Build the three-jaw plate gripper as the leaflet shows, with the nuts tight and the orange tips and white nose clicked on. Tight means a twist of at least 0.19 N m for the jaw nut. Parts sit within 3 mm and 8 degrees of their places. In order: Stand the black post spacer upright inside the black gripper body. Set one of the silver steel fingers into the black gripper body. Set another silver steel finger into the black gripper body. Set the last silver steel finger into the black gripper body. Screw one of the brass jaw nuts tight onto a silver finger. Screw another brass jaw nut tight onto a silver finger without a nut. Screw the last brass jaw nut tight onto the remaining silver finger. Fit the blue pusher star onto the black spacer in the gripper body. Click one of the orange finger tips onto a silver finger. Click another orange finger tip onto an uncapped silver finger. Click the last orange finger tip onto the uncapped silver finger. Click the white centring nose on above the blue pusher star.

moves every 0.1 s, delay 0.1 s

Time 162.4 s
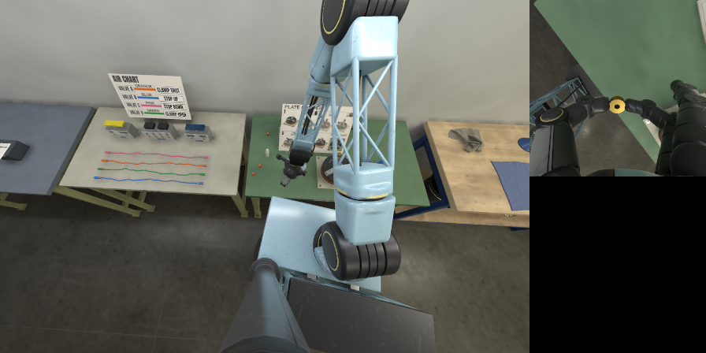C568 R538728341499600500561501579020t500476657i530596676m500520659r470608671e547544350

R554484508499493499500
R554486508500493499500
R554489508500493500500
R555491507500493500500
R556493508499493500500
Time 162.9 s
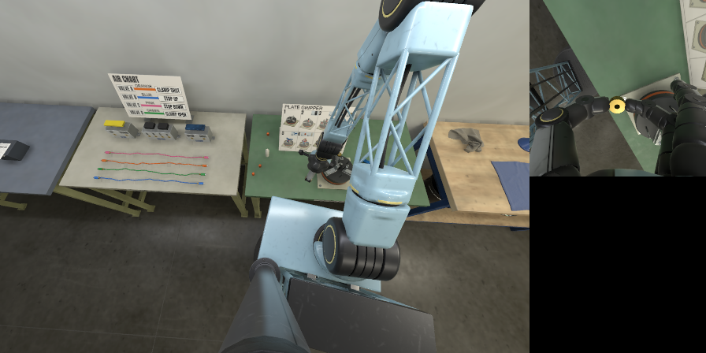C568 R566720345499600500550501586020t500476657i530596676m500520659r470608671e570535343

R555496508500493499500
R555498508500493499500
R555501507500493500500
R555503507500493500500
R555506507500493500500
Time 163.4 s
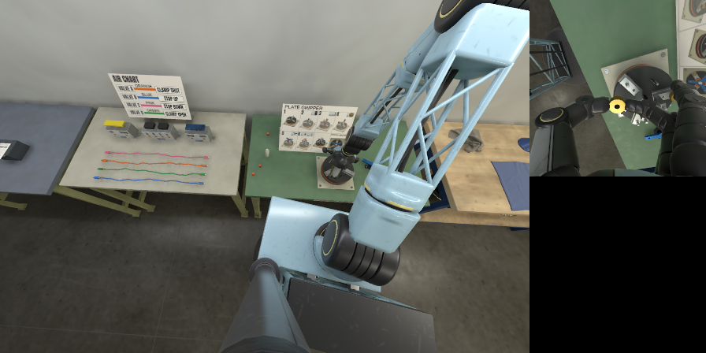C568 R594718348498600499538502592020t500476657i530596676m500520659r470608671e591534336

R554508508500493499500
R550512507500493499500
R544516506500494500500
R532520504500496500500
R519523503
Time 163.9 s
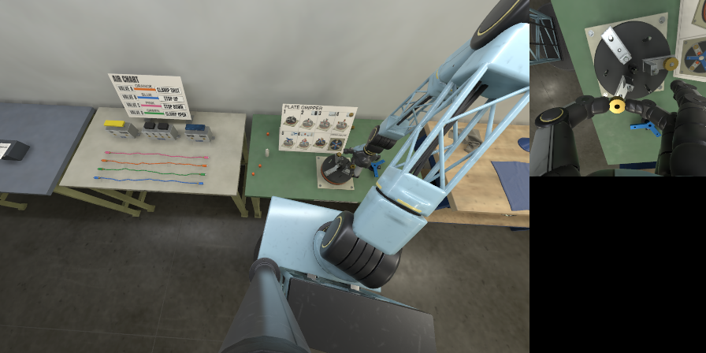C568 R621723351498600498527502596020t500476657i530596676m500520659r470608671e611541331

R507520501501499499500
R501515500
R500508500
hold
hold
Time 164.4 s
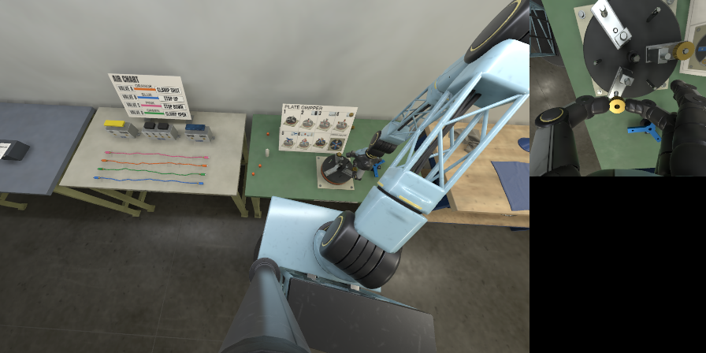C568 R626732352499600499524502597020t500476657i530596676m500520659r470608671e617550335

hold
hold
R500500500
R500500499
R499501498501500499500
R499502498
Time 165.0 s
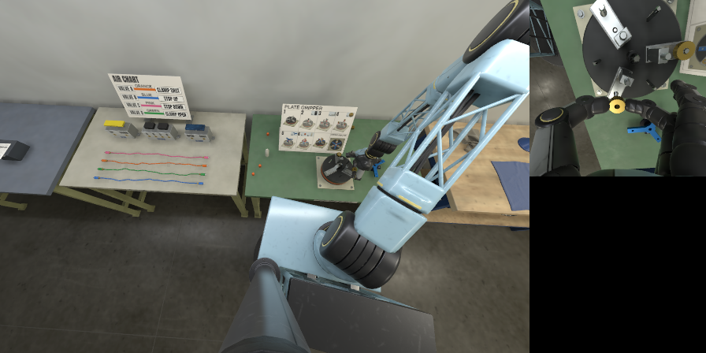C568 R626732352499600499524501597020t500476657i530596676m500520659r470608671e617550335

R499504499
R501505500
R501505500
R500504500
R499503500
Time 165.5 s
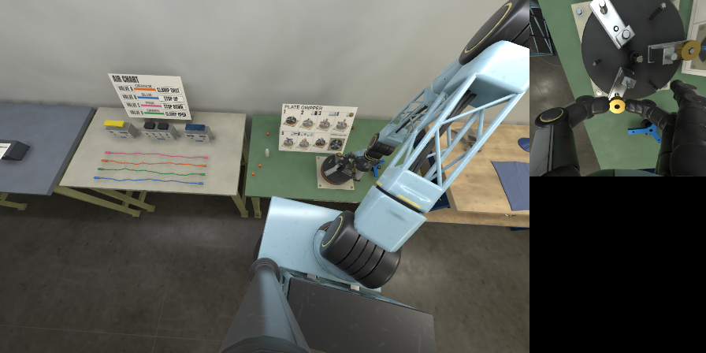C568 R626734352500600500525500597020t500476657i530596676m500520659r470608671e616551336

R500503500
R500504499
R500505499
R500505500
R500505500
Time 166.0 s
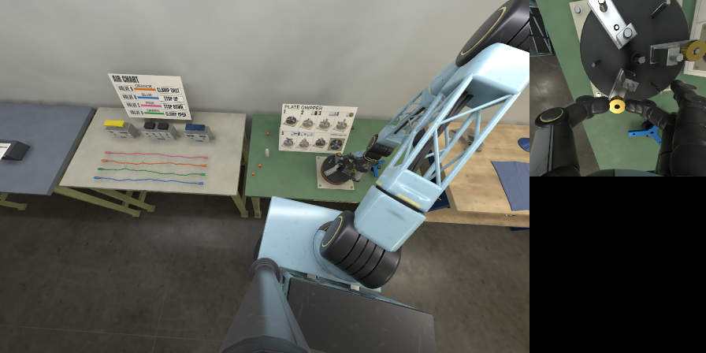C568 R626737352500600500524500597020t500476657i530596676m500520659r470608671e617553337

R500506500
R500506500
R500505500
R500499500
hold
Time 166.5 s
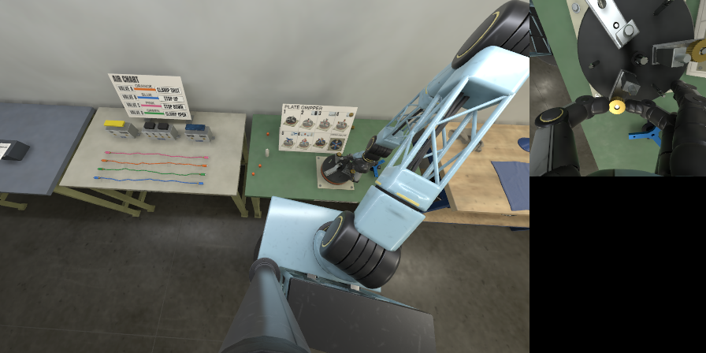C568 R626739352500600500524500597020t500476657i530596676m500519659r470608671e618556339

hold
hold
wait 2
R500500500500507500500
R500500500500515500500
R500500500500519500500
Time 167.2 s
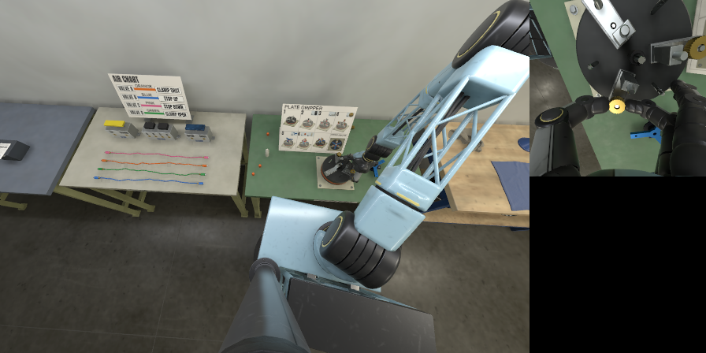C568 R626738352500600500531500595020t500476657i530596676m500519659r470608671e617555338

R500500500500519500500t500504499i500499500m500493498
R500500500500516500500t500501499m500497499
R500500500500511500500t500499500i500501500m500501500
R500501500500506500500i500501500
R498501501t500499500
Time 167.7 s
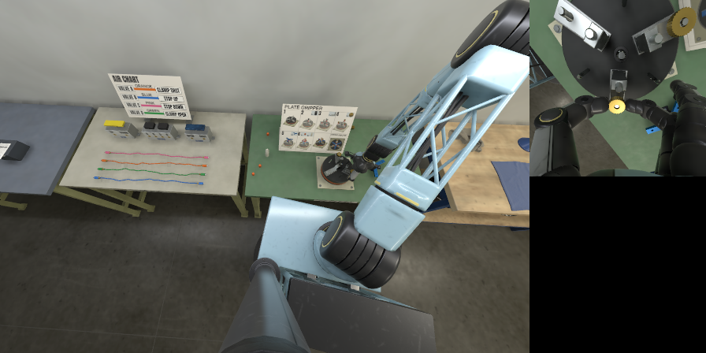C568 R626738352500600500555500584023t500475658i530596676m500521659r470608671e617555339

R491501505t500499500m500501500
R485501507t500497500m500503500
R486500496t500496500m500504500
R494500482t500497500i500513493m500504500r500508495
R511500477i500517490r500511492
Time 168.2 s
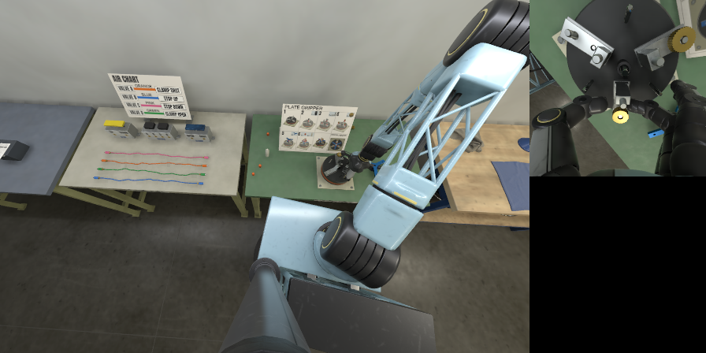C568 R621739351500600500556500583029t500472657i530596676m500524659r470608670e614555341

R526500483i500516490m500499500r500511492
R529501499i500512492m500492498
R522500518m500491498r500504497
R503500529i500506495m500497499r500504497
R485500526i500505496m500500501r500504496
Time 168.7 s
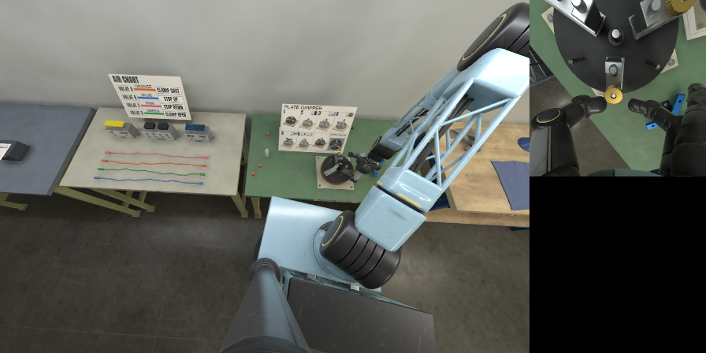C568 R631739352500600500556500583032t500470657i530617663m500526660r470620661e620556337

R474499514t500503500i500505496m500501500
R474499502t500508498
R483500484500500500500t500509498
R495500473t500503499i500501499r500501499
R512500475r500501499
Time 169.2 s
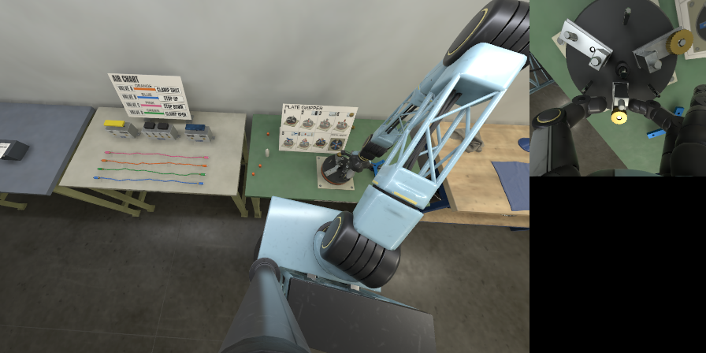C568 R621739351500600500555500583031t500472658i530623659m500526660r470623658e614555341

R525500484t500499500i500501499m500498500
R528501500i500501499m500491498
R522500518m500491497
R503500529m500497499r500501500
R484500526m500501500
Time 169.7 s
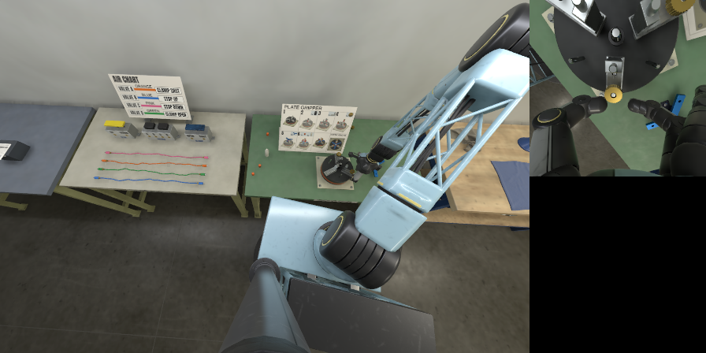C568 R631739352499600500555501583031t500471657i530624658m500525659r470624657e620556337

R473500514m500501501
R474500502t500508498
R483500484t500508498
R495499473t500503499
R512499475
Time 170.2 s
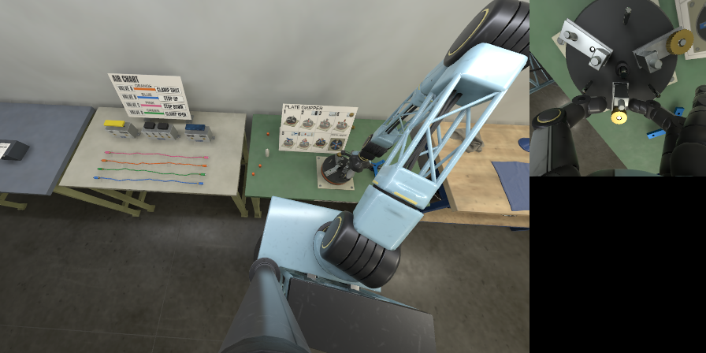C568 R621739351500600500555500583032t500472658i530624657m500526660r470625657e614555341

R525500485t500499500m500498499
R528501500m500491497
R522500517m500491497
R503500528m500497499
R484501526i500501499m500500501
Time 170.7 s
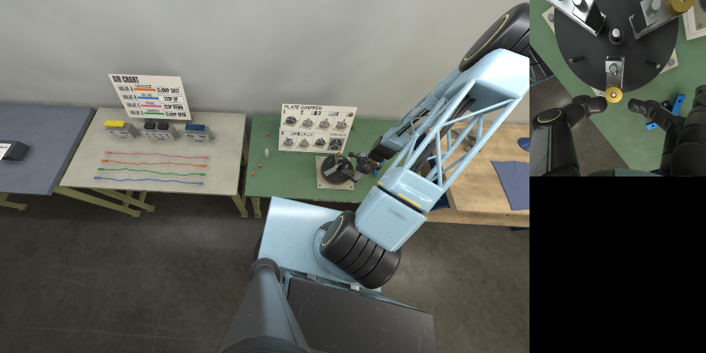C568 R631739352499600500555500583031t500471657i530624657m500525660r470625657e620556337

R473500514m500501501
R474500502t500508498m500501500
R483500484t500508498
R495499473t500503500
R512499475
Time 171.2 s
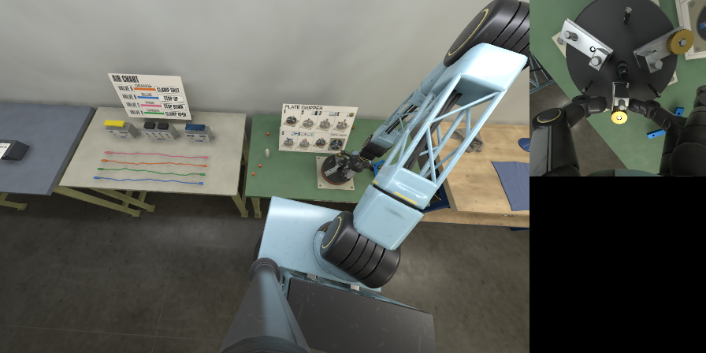C568 R621739351500600500555500583031t500472658i530625657m500526660r470625657e614555341

R525500484t500499500
R528501500m500491498
R522500518m500491498
R503500529m500497499
R484501526m500500499
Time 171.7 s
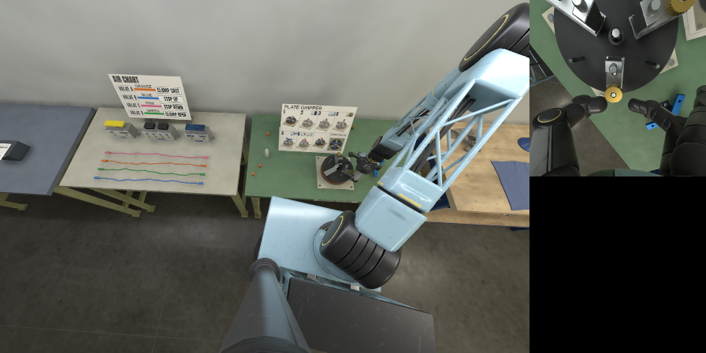C568 R631739352499600500555501583032t500471658i530625657m500526660r470625657e620556337

R474500514m500501500
R474500502t500508498
R483500484t500508498
R494499473t500503499
R512499475
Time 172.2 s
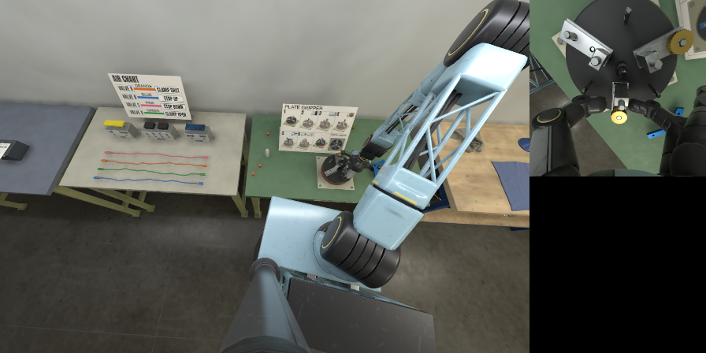C568 R621739351500600500555500583032t500471658i530625656m500526660r470625657e614555341

R525500484
R529501500t500499500m500491497
R522500518m500491497
R502500529m500497499
R484501526m500500501
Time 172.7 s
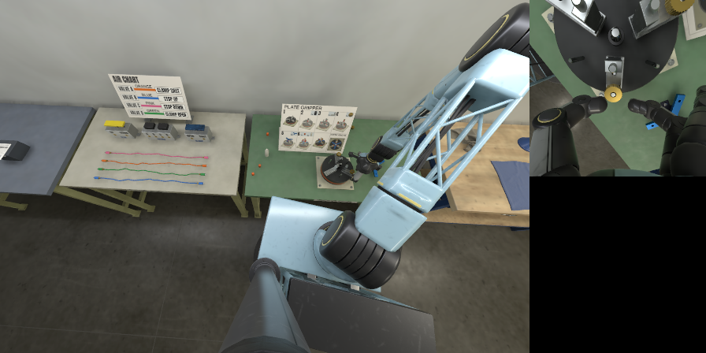C568 R631739352499600500555501583031t500471658i530625656m500526659r470625657e620556337

R474500514m500501501
R475500501t500508498
R483500484t500509498
R494499473t500503499
R512499475
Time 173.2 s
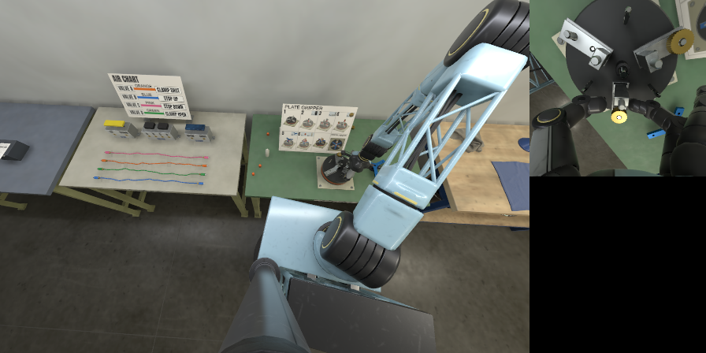C568 R621739351500600500555500583031t500472658i530625656m500526660r470625657e614555341

R525500484t500499500
R529501500m500491497
R522500518m500491497
R502500529m500497499
R484501526m500500501
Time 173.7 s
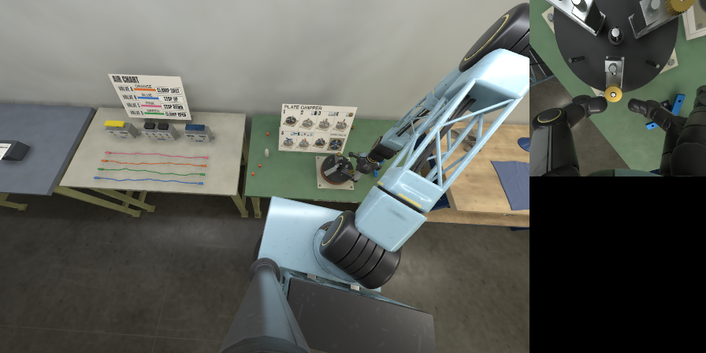C568 R631739352499600500555501583031t500471658i530625656m500526660r470625657e621556337

R474500514m500501501
R475500504t500508498m500501500
R484500496t500508498
Rt500503499
hold
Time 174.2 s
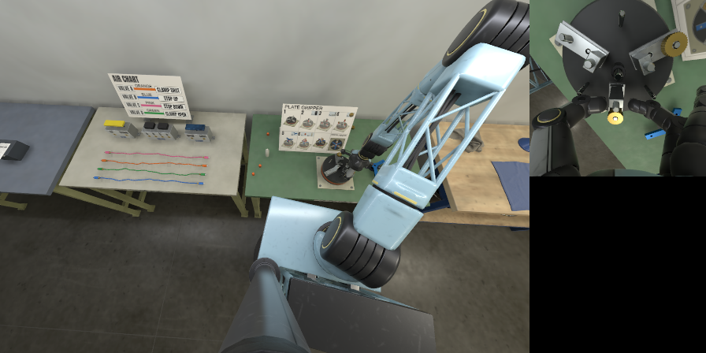C568 R621739355500600500555500583032t500472658i530625656m500526660r470625657e614556341

Rt500499500
R499500499
R498500488
R501500477
R512500476
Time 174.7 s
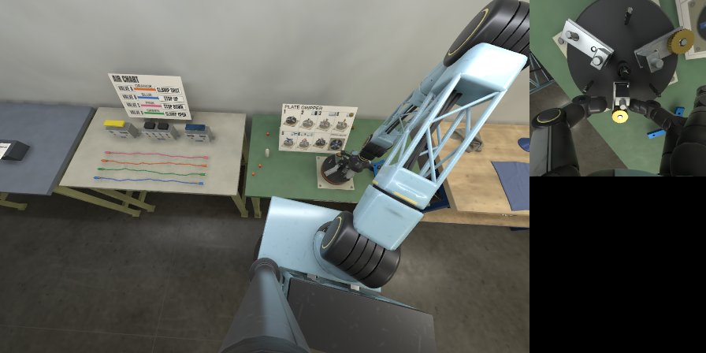C568 R621739352500600500555500583032t500471658i530625656m500526660r470625657e614555341

R525500484
R529501499m500491498
R522500518m500490497
R503499529m500497499
R484500527
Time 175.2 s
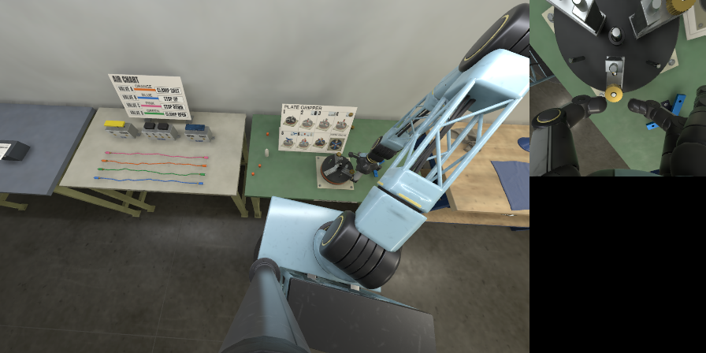C568 R631739352499600500555501583032t500471658i530625656m500525660r470625657e621556337

R474500514t500503500m500501501
R474500501t500508498
R483500484t500508498
R495499473t500503499m500501500
R512499475t500501500
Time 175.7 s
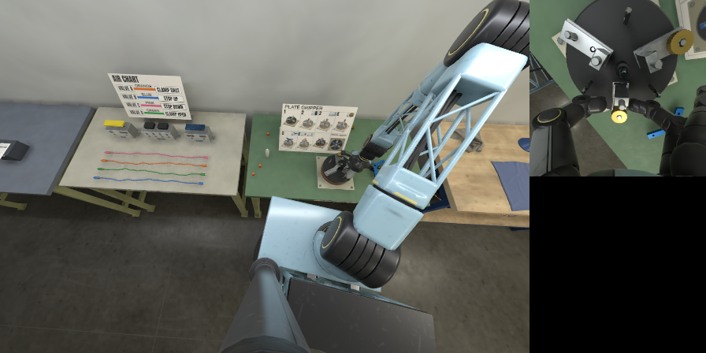C568 R621739351500600500555500583031t500472658i530625656m500526660r470625657e614555341

R525500484
R528501500t500499500m500491497
R522500518m500491497
R503500529m500497499
R484501526
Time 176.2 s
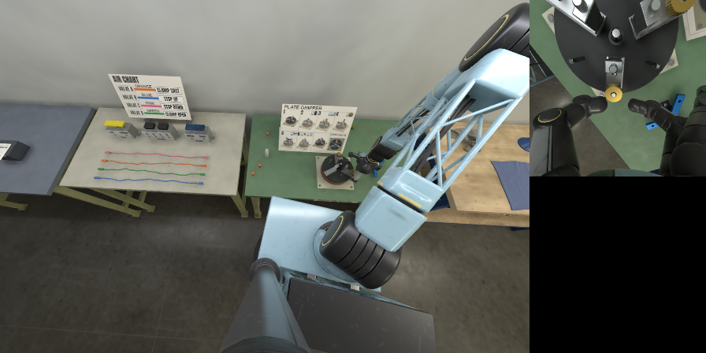C568 R631739352499600500555500583031t500471658i530625656m500526660r470625657e621556337

R474500514m500501501
R474500502t500508498
R483500484t500508497
R494499473t500503499
R512499475
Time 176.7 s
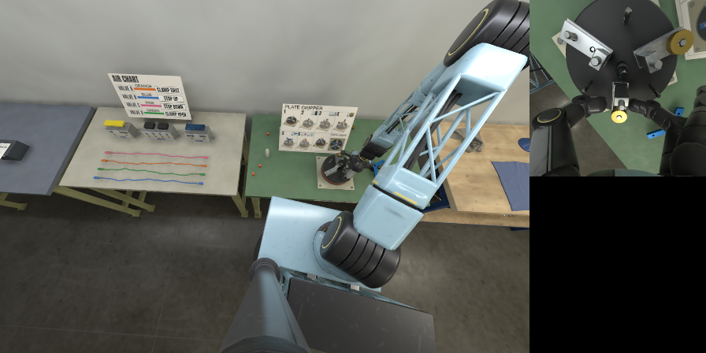C568 R621739351500600500555500583032t500472658i530625656m500526660r470625657e614555341

R525500484t500499500m500498499
R529501500m500491497
R522500518m500491496
R503500529m500497499
R484501526m500500501
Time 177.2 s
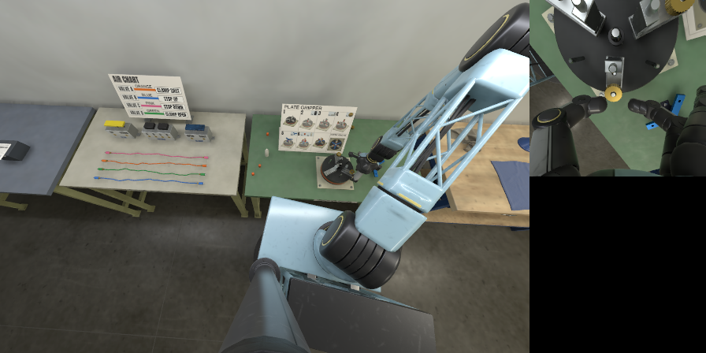C568 R631739352499600500555501583032t500471657i530625656m500526659r470625657e620556337

R474500514m500501501
R474500502t500509498
R483500484t500509498
R494499473t500503500
R512499475
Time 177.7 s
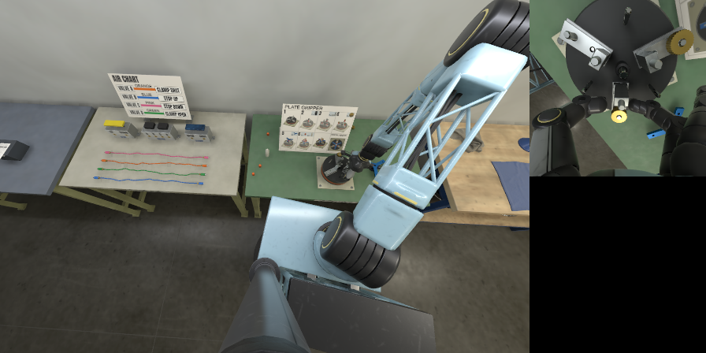C568 R621739351500600500555500583031t500472658i530625656m500526660r470625657e614555341

R525500484t500499500
R530501499m500492498
R523500517m500491497
R503500529m500497499
R483501527
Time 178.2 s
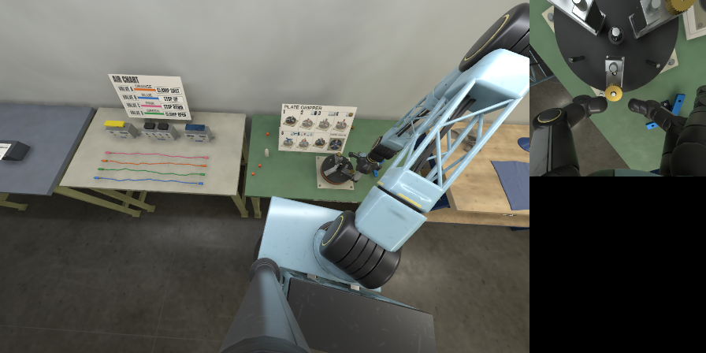C568 R631739352499600500555500583031t500472658i530625656m500526660r470625657e620556337

R472500514m500501500
R473499503t500508498
R483500485t500508498
R495500473t500503499
R512500474
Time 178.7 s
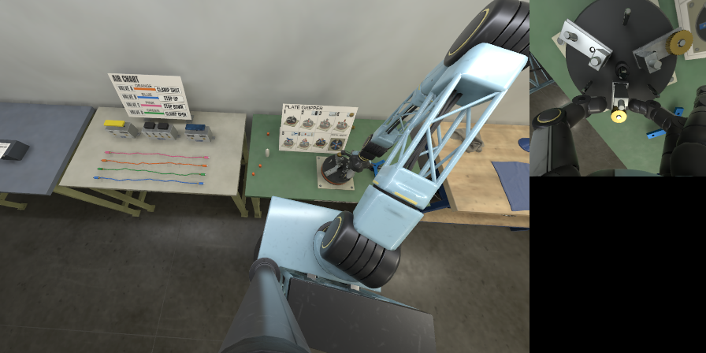C568 R621739351500600500555500583032t500472658i530625656m500526660r470625657e614555341

R525500484t500499500
R528501500m500491498
R522500518m500490497
R503500529m500497499
R484500526
